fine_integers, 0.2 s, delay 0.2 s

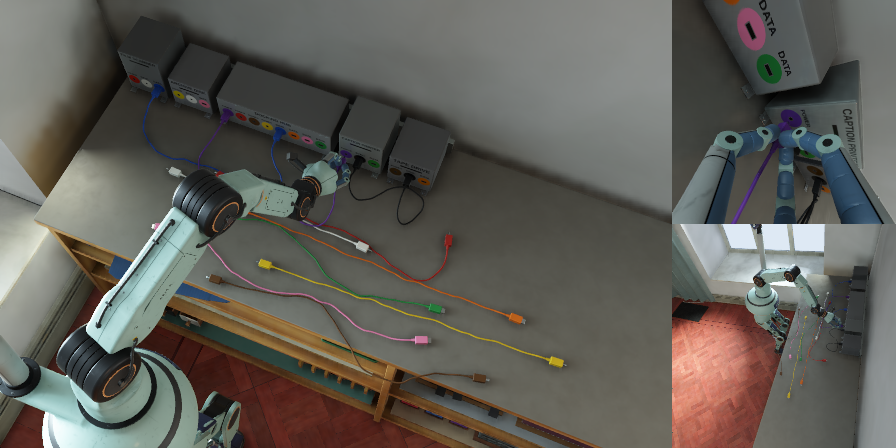R 698 -223 878, 84 -15 -52, 21 -79 57, 6, tips 0 -13 146, 2 1 141, -13 11 147. Base. Camera -202 -557 2512, 41 15 -90, 36 -93 0
69824,-22310,87766,23253,6667,12154,567,0,-1335,14590,197,113,14117,-1310,1066,14683,0,0,0

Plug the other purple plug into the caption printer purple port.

70809,-22428,87608,23162,6567,12292,404,-100,762,13298,-615,-394,13501,1186,-942,12584,8,-1,-1
